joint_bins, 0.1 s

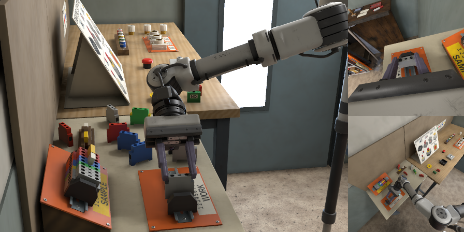R joints -68 103 114 83 128 90 -116, 729 480 72, -7 84 -53, 100 8 0, 43. Torso joints 687. Base. Camera 811 1336 539, -8 -92 -38, -100 8 1

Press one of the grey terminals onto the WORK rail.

128 127 129 126 129 126 129 74 128 128 128 128
